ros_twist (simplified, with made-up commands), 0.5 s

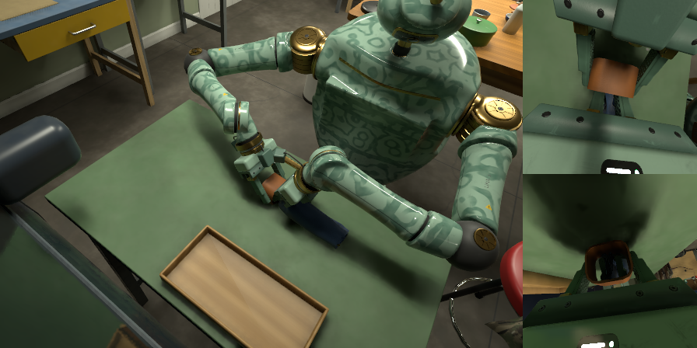R 448 -102 868, 4 64 -77, -100 6 0, 65. L 448 -88 862, -2 -50 -86, -100 5 0, 17. Base. Camera 886 125 1505, -55 -34 -76, -59 80 7

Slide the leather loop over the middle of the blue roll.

right_twist: {linear: {x: -0.001, y: 0.006, z: 0.001}, angular: {x: 0.00, y: 0.00, z: 0.00}}
right_gripper: {position: 0.045}
left_twist: {linear: {x: 0.001, y: 0.081, z: 0.090}, angular: {x: 0.01, y: 0.00, z: 0.00}}
left_gripper: {position: 0.025}
cmd_vel: {linear: {x: 0.000, y: 0.000}, angular: {z: 0.000}}
